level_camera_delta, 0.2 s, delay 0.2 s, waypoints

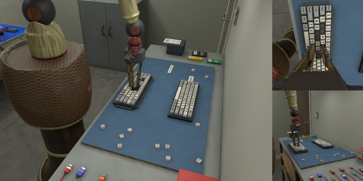R -7 594 934, 0 100 0, 94 0 -34, 22. Base. Camera 657, 0 57 82, 100 0 0

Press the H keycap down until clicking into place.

R501497500500501500478 B501501500
